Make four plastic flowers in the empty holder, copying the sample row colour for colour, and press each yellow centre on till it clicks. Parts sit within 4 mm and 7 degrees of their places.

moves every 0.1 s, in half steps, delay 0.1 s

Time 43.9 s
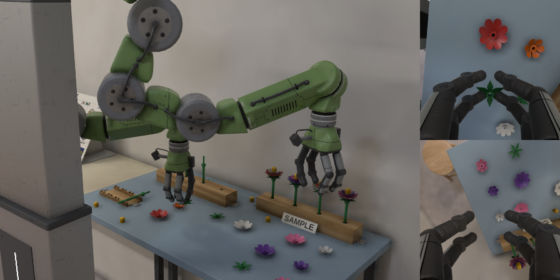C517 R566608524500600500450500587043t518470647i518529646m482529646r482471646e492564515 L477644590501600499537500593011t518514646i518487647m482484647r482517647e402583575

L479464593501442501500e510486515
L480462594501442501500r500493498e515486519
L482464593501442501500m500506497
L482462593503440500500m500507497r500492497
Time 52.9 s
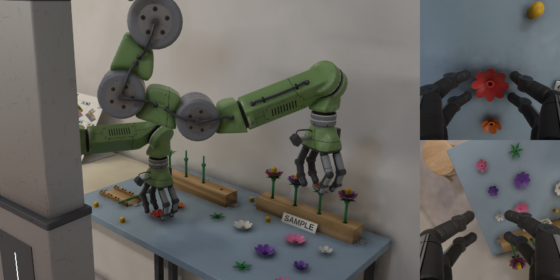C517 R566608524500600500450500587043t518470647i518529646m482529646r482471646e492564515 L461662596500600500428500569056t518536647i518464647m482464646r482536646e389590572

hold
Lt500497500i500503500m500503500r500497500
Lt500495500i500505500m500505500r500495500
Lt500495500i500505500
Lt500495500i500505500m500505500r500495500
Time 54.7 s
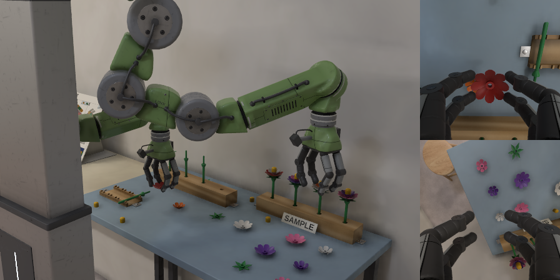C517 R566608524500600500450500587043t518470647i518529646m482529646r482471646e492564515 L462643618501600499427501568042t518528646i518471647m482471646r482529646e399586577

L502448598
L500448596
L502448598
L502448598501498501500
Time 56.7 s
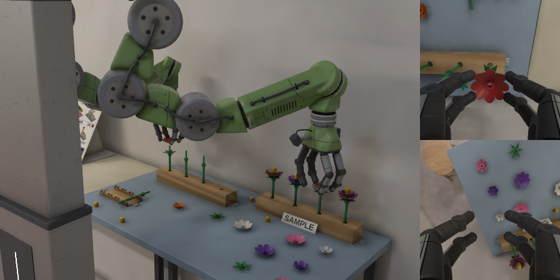C517 R566608524500600500450500587043t518470647i518529646m482529646r482471646e492564514 L464625671500600500426500568042t518528646i518471647m482471646r482529646e419572609

L499530499
L499532499
L497522497
hold
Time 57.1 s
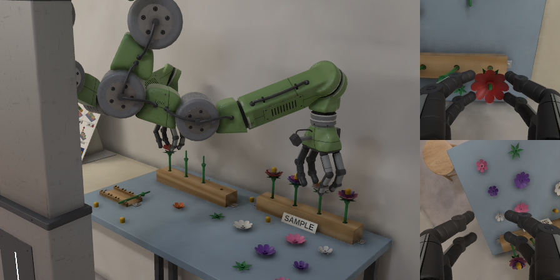C517 R566608524500600500450500587043t518470647i518529646m482529646r482471646e492564514 L464631671500600500426500568042t518528646i518471647m482471646r482529646e418575609

L499500499
hold
Lt500499500i500503499r500498500
L497498500i500501500m500501500r500499500
Lt500501500i500499500m500499500r500501500
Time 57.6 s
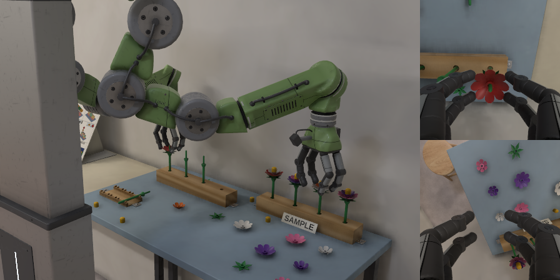C517 R566608524500600500450500587043t518470647i518529646m482529646r482471646e492564514 L464632671500600500426500568042t518529646i518471646m482471646r482529646e418575609

Lt500501500i500498500m500498500r500501500
Lt500502500i500498500m500498500r500502500
Lt500503500i500497500m500497500r500503500
Lt500506500i500494500m500495500r500506500
Lm500495500
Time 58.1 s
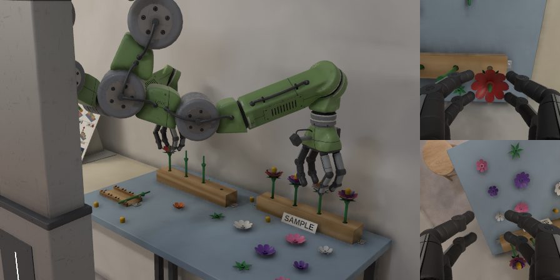C517 R566608524500600500450500587043t518470647i518529646m482529646r482471646e492564514 L464632671500600500426500568046t518531646i518469647m482469647r482531646e418575609

Lt500504500
hold
L499498499
L499494499
L499486499
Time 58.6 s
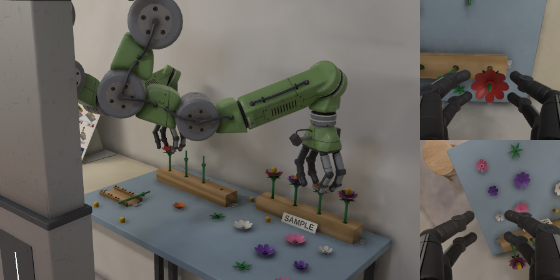C517 R566608524500600500450500587043t518470647i518529646m482529646r482471646e492564514 L464632671500600500426500568057t518536646i518464647m482464646r482536646e418575609

L494464500500498500500
L486442500500496500500
L453442506500490500500
L415460511500484500500
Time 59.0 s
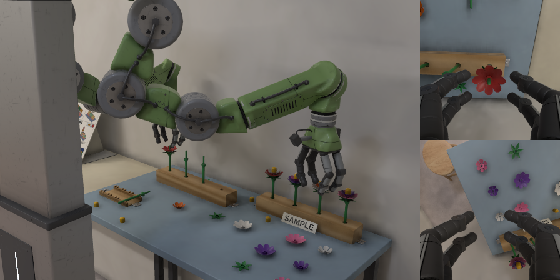C517 R566608524500600500450500587043t518470647i518529646m482529646r482471646e492564514 L462623671500600500425500566057t518536646i518464647m482464646r482536646e417573609

L392478516500480500500
L385490518500480500500
L383496516499482501500
L383496516499482501500
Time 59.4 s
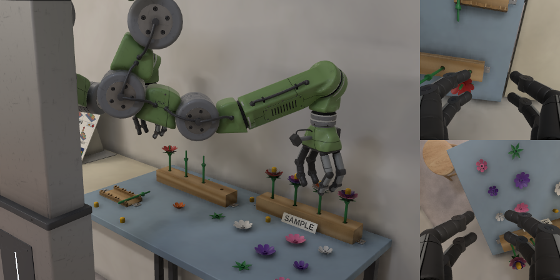C517 R566608524500600500450500587043t518470647i518529646m482529646r482471646e492564514 L443619674501600501418500557057t518536646i518464647m482464646r482536646e409574606

L387494518499480501500
L392494516499482501500
L414496513500486503500
L441498507501490501500
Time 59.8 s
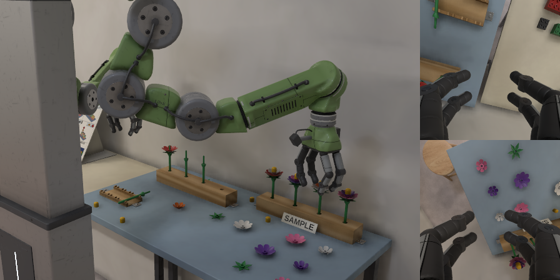C517 R566608524500600500450500587043t518470647i518529646m482529646r482471646e492564514 L420618678501600500411501545057t518536646i518464647m482464646r482536646e401574605

L470498502
L489498500
L499498499499500501500
hold
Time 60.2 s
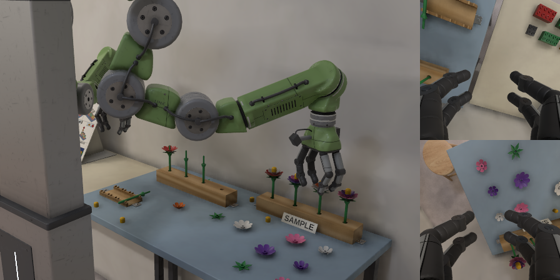C517 R566608524500600500450500587043t518470647i518529646m482529646r482471646e492564514 L412618679501600500409500541057t518536646i518464647m482464646r482536646e398574605

hold
hold
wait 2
L500500497
hold
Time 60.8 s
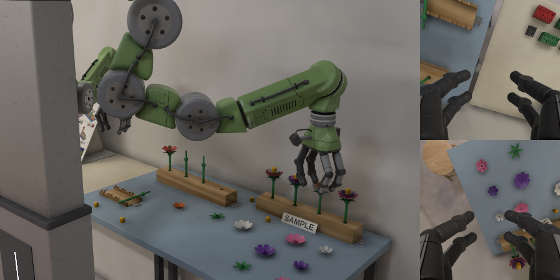C517 R566608524500600500450500587043t518470647i518529646m482529646r482471646e492564514 L412618679500600500409500541057t518536646i518464647m482464646r482536646e398574605

hold
hold
L499498499 B504501500
B514506500
B527511500
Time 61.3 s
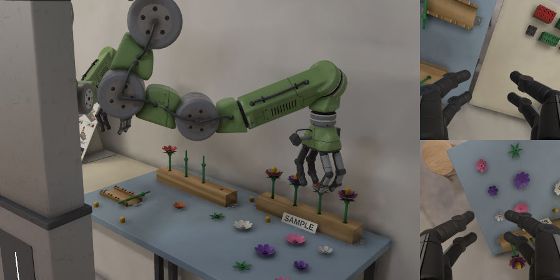C517 R566608525501600500450500587043t518470647i518529646m482529646r482471646e492564515 L412617679500600500409500541057t518536646i518464647m482464646r482536646e399574606

B536515500
B539516500
B533514500
B521509500
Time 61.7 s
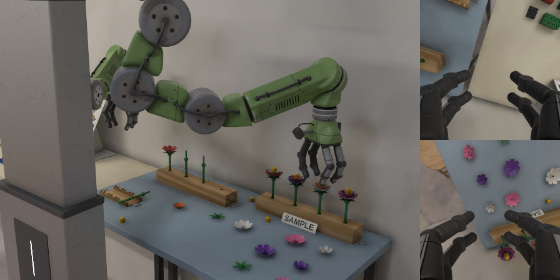C517 R571608541500600500450500587043t518470647i518529646m482529646r482471646e496564529 L417618695500600500409500541057t518536646i518464647m482464646r482536646e402574620

hold
R492496476503502500500
hold
hold
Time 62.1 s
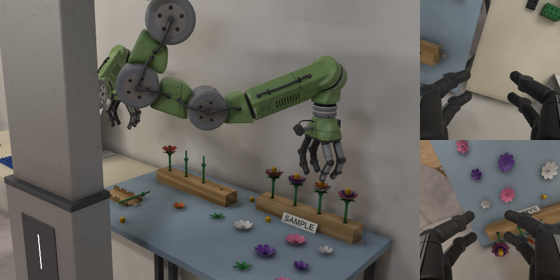C517 R571608544500600500451500587043t518470647i518529646m482529646r482471646e497564534 L417618698500600500409500541057t518536646i518464647m482464646r482536646e404574624

hold
hold
hold
hold
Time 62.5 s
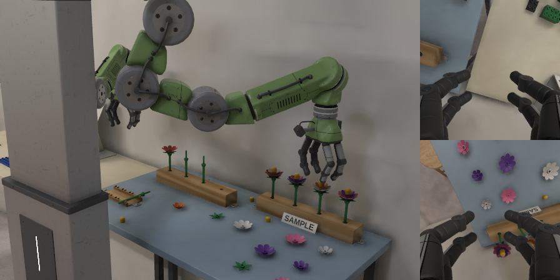C517 R572608544500600500451500587043t518470647i518529646m482529646r482471646e498564534 L418618698500600500409500541057t518536646i518464647m482464646r482536646e404574625

R496496493
hold
R498502496500498500500
R503524497500488500500
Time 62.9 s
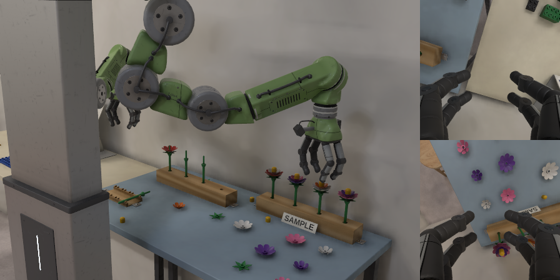C517 R572608543500600500450500587043t518470647i518529646m482529646r482471646e498564534 L417617698500600500409500541057t518536646i518464647m482464646r482536646e404574625

R507550496500478500500
R508566491500470500500
R508572488500466500500
R507574484501464499500
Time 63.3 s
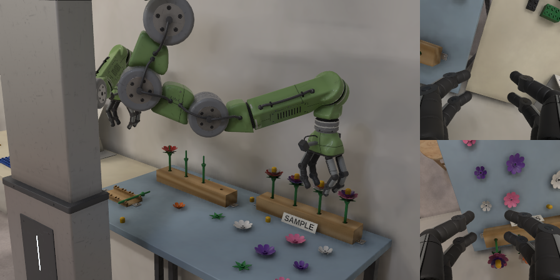C517 R574621542499600500434500575043t518470647i518529646m482529646r482471646e498569534 L418618698500600500409500541057t518536646i518464647m482464646r482536646e404574625

R507574484501462499500
R505574486500462497500
R508574488500464497500
R507574490500466500500
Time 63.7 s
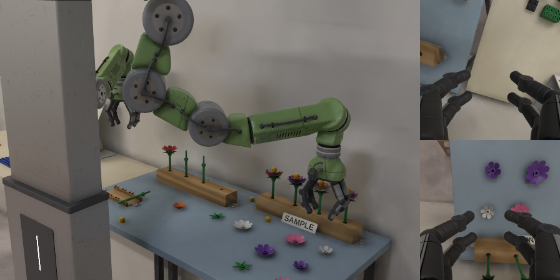C517 R575637540500600500416500555043t518470647i518529646m482529646r482471646e499574533 L418618698500600500409500541057t518536646i518464647m482464646r482536646e404574625

R505572491500466500500 L500500500
R504564493500470497500
R501548496500476497500
R497526497501486499500
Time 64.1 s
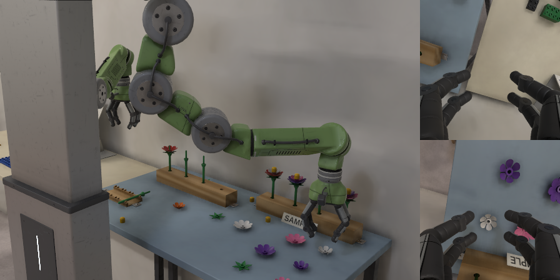C517 R577650538500600500407500536043t518470647i518529646m482529646r482471646e500578533 L418618698500600500409500541057t518536646i518464647m482464646r482536646e404574625

R497508497
hold
R499498499499500499500
hold
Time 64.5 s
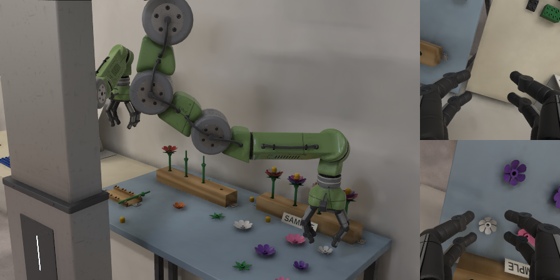C517 R576651538500600500406500534043t518470647i518529646m482529646r482471646e500578533 L418618698500600500409500541057t518536646i518464647m482464646r482536646e404574625

hold
hold
hold
R503520503500502500500
R507538504501504501500
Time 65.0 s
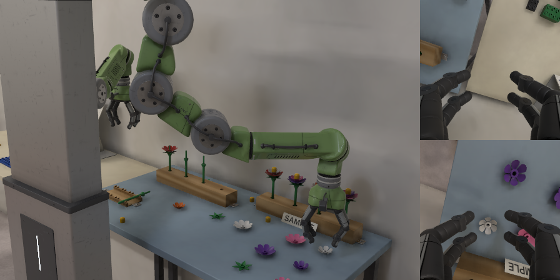C517 R577651538500600500406500534043t518470647i518529646m482529646r482471646e500578533 L418618698500600500409500541057t518536646i518464647m482464646r482536646e404574625

R507546504
R506542500501502499500
R503536500
R499526499
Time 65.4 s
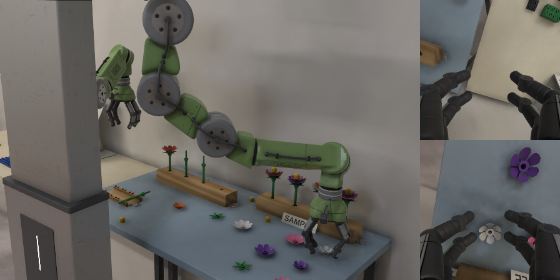C517 R578661539500600500406499535043t518470647i518529646m482529646r482471646e503580533 L418618698500600500409500541057t518536646i518464647m482464646r482536646e404574625

R497512500
R496506499
hold
Ri500501501
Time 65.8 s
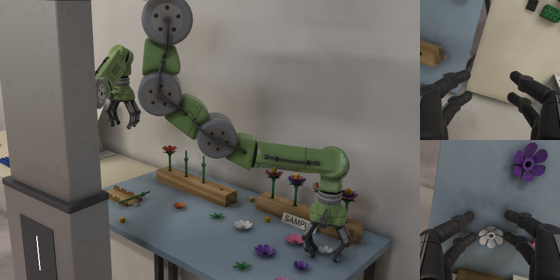C517 R578663539500600500407500536043t518470647i518529646m482529646r482471646e504580533 L418618698500600500409500541057t518536646i518464647m482464646r482536646e404574625

Rt500503500i500498501m500498501r500502501
R496502499t500509500i500493501m500492501r500508501
R494498500t500502500i500498500m500498500r500502500
Rt500505498i500492498m500493498r500508498
Rt500505499i500492498m500493498r500508498
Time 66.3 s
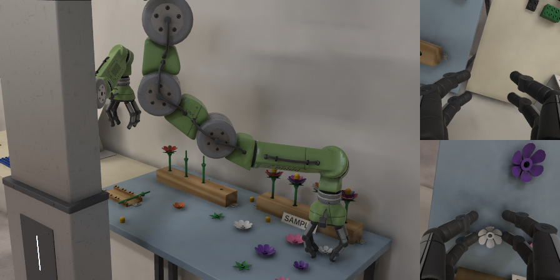C517 R578663539500600500407500536034t518475647i518525647m482525647r482475647e503581533 L418618698500600500409500541057t518536646i518464647m482464646r482536646e404574625

hold
Rt500503500
hold
R499496499
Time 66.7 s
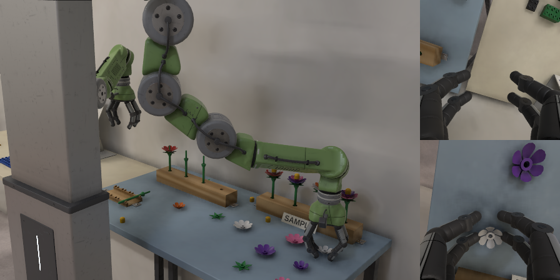C517 R578663539500600500407500536021t518481646i518518645m482524646r482477646e503581533 L418618698500600500409500541057t518536646i518464647m482464646r482536646e404574625

hold
R499490499
R496464502
R490436507
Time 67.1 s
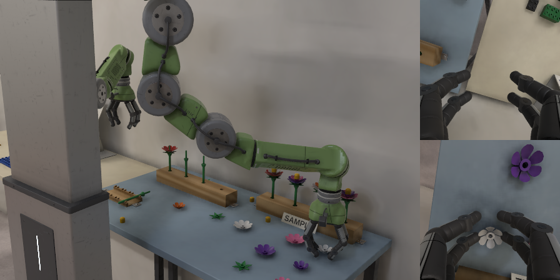C517 R578661539500600500407500536021t518481646i518518645m482524646r482477646e503580533 L418618698500600500409500541057t518536646i518464647m482464646r482536646e404574625

R477420525500498500500e473478505 Le501502501
R459420544
R442438561
R432460573499498501500
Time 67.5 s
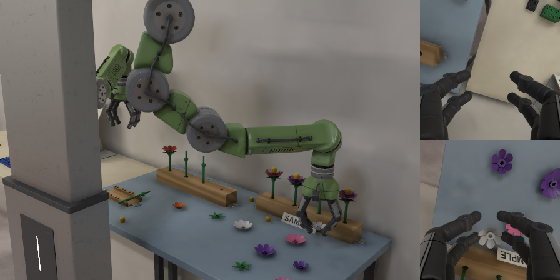C517 R572645546501600500406501535021t518481646i518518645m482524646r482477646e497577534 L418618698500600500409500541057t518536646i518464647m482464646r482536646e404574625

R426474579500496503500
R423478582
R423482582501498501500
R423482582501498501500
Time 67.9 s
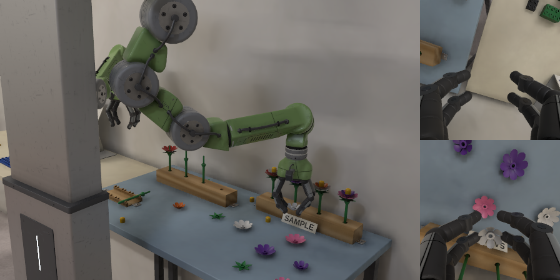C517 R557640562500600500406501533021t518481646i518518645m482524646r482477646e486577535 L418618698500600500409500541057t518536646i518464647m482464646r482536646e404574625

R423482582501496501500
R423482582
R423482582501498501500
R425482580501498501500
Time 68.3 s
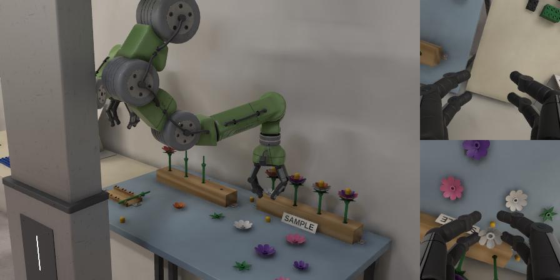C517 R541636579501600500405501531021t518481646i518518645m482524646r482477646e479577534 L418618698500600500409500541057t518536646i518464647m482464646r482536646e404574625

R423482582
R423482582501496501500
R423480582
R425482580
